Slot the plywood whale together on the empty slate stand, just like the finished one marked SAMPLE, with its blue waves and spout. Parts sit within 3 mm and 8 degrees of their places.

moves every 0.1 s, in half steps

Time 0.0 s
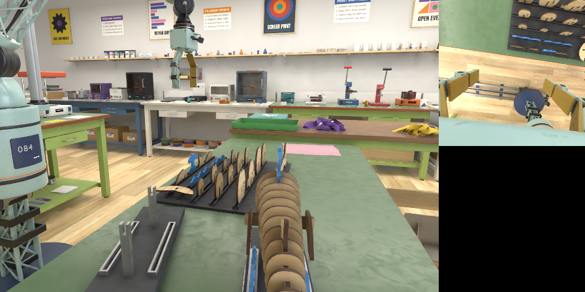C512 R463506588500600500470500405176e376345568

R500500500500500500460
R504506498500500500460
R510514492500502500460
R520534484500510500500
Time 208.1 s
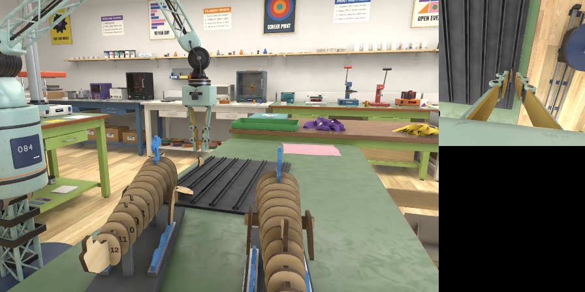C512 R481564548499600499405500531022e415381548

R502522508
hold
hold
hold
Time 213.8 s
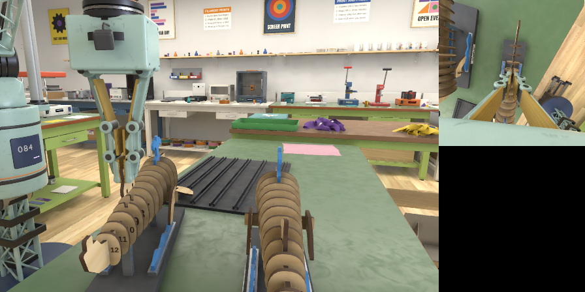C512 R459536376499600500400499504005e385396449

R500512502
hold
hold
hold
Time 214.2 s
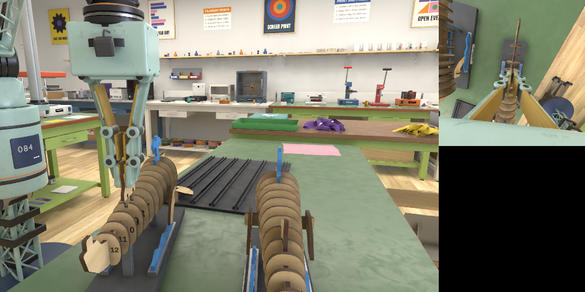C512 R459537376500600500400500504005e385396449

hold
R500502500
R500504500
R500508500
R500510500
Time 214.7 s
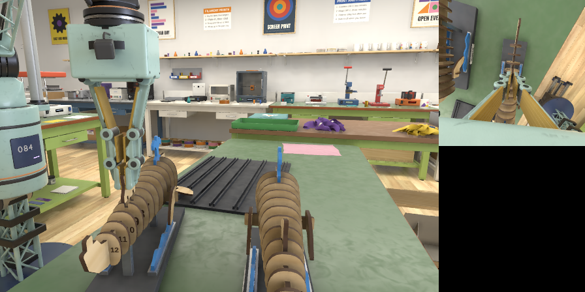C512 R459538376500600500400500504005e385397449

R500510500
R500510500
R500510502
R500512502
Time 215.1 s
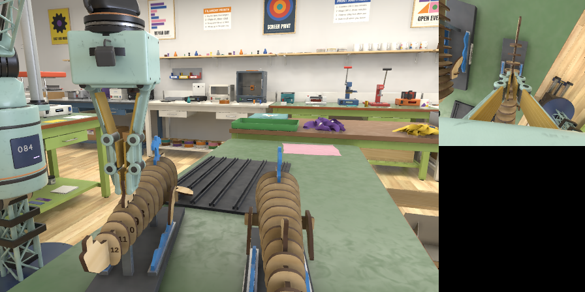C512 R459541376500600500400500504005e386398448

R500512500
R500512498
R500512500
R500510500
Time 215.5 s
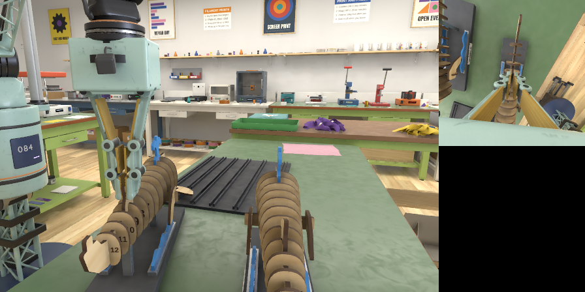C512 R459543376500600500400500504005e386399448

hold
hold
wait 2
R500502500500500500510
hold
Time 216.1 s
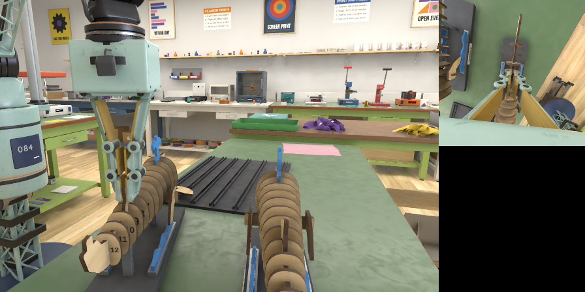C512 R459543376500600500400500504005e387399448

hold
R500500500
R500492500
R500482500
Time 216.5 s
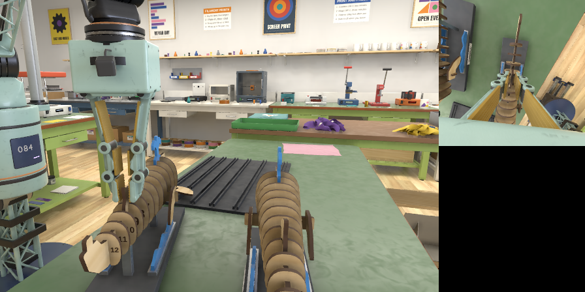C512 R459544376500600500400500504016e386399448

R500470500
R502460500
R502448508
R502438524
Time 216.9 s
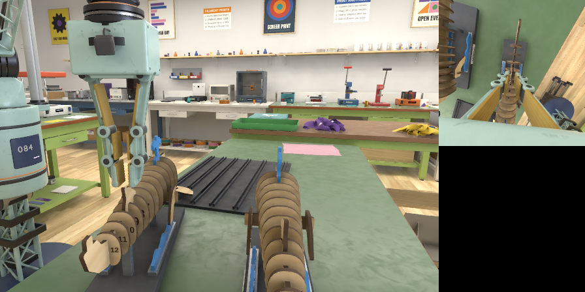C512 R459535377500600500400500504016e385395450

R504436554502494500500
R508444590502484500500
R510460618500468502540
R510476628500454502540
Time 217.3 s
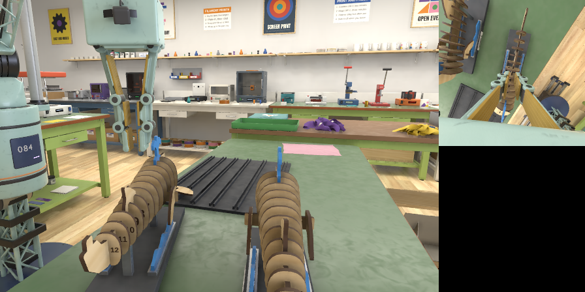C512 R461524394501600499400501492016e383381462

R510488630502444502540
R510492630504440502534
R512492632504438502500
R512494632504438502500
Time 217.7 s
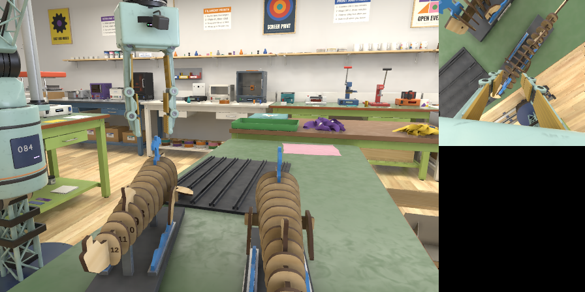C512 R463522421501600498413500451057e383369478

R510494634504438502500
R510496632504440502500
R510510628504440502500
R510532622504440502500
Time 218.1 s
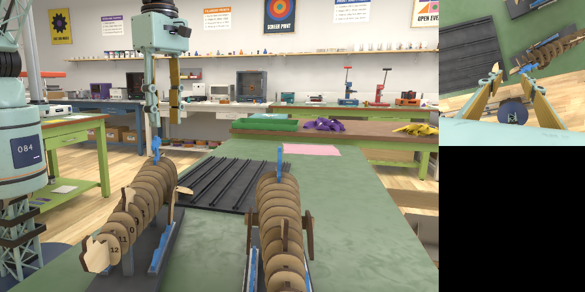C512 R465521449501600499442499418058e384362494

R510564608504448502500
R508592586504462502500
R506614562504478502500
R504626542
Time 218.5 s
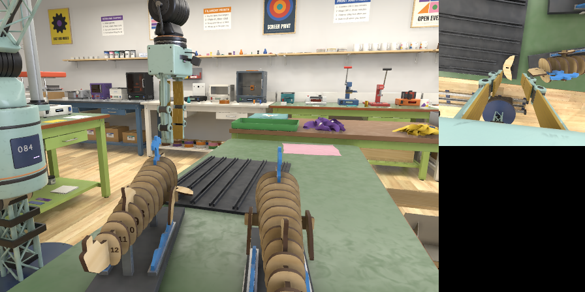C512 R467539468499600499469499405058e394367500

R502624526
R500616514
R500598508
R500578502
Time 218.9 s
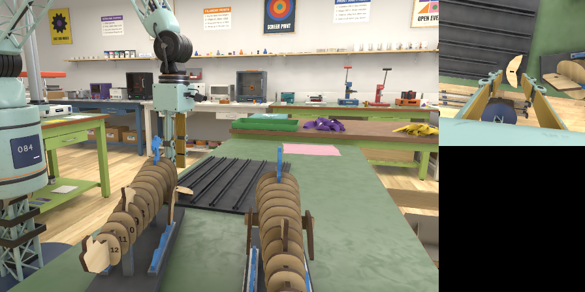C512 R467562472498600500469500405058e405381498

R500554500500500496500
R500536498
R500518500
hold
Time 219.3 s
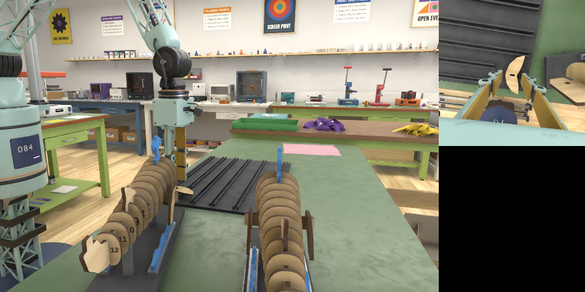C512 R467571472500600500469500405058e409386496

R500502500
hold
hold
R500506500
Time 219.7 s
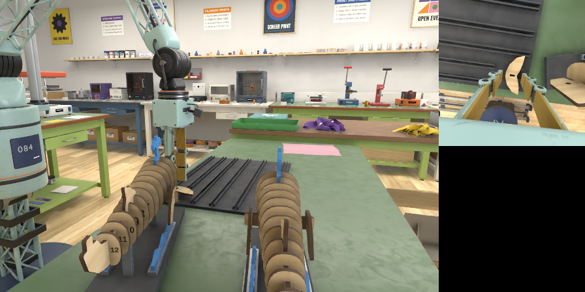C512 R467571472500600500469500405058e409386496

R500514500
R500520498
R500522498
R500516498
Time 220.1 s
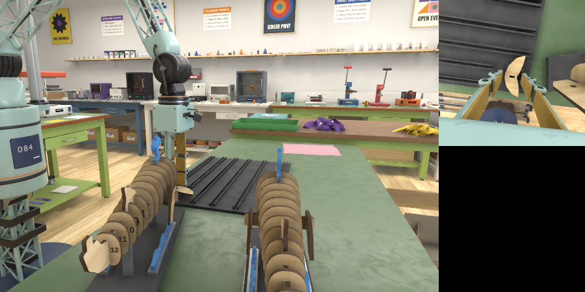C512 R467575472500600500469500405058e411389495

R500512500500500500460
R498504500500500500460
R500502500500500500460
hold
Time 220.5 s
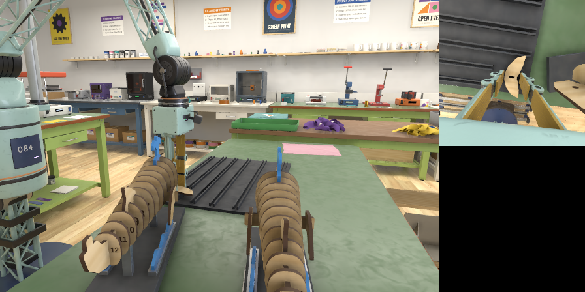C512 R467576472500600500469500405042e411390495

R500502500500500500460
R500502500500500500490
R500500500500500500490
R500488500500500500490
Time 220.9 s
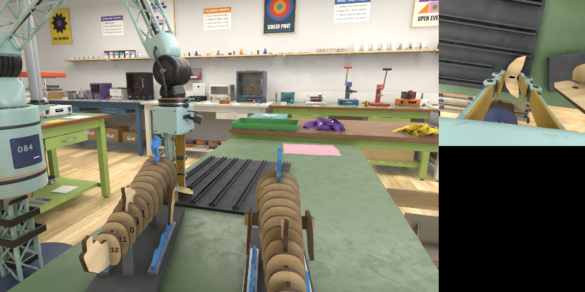C512 R467576472500600500469500405041e411390495

R500470500
R500440500
R500414500
R498390498500500502500
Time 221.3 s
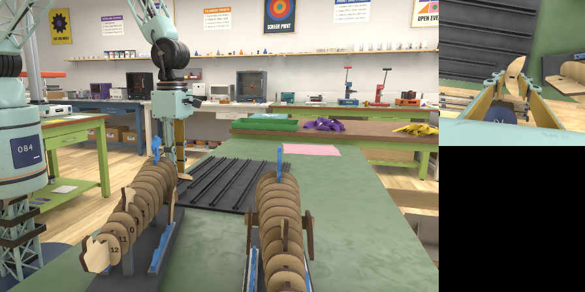C512 R467562472501600500469500405041e406382497

R500376494
R498368486
R498368478
R496372460
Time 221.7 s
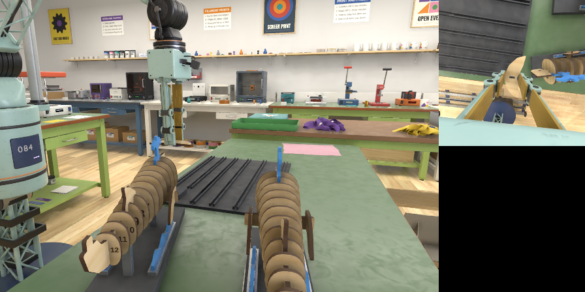C512 R466538469501600499469500405041e393366501

R494382442502498502500
R492410414500496498500
R490440390500494496500
R488478372498494492500
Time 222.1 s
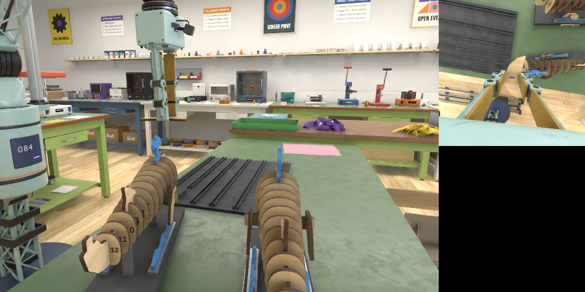C512 R465518453503600500472501404041e382359496

R488506364498492490500
R488522364496492488500
R488524362494490488500
R486522364494490488500
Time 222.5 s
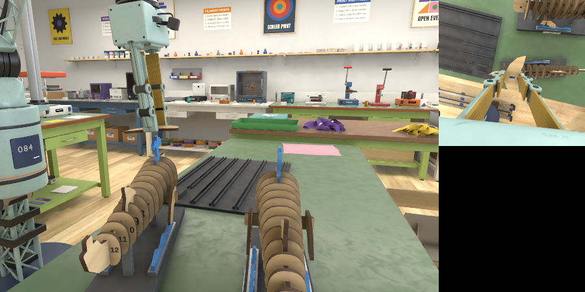C512 R462520425509600501479503402041e378364479

R486524364494492488500
R486526364494492488500
R486524364494492486500
R486524364494492486500
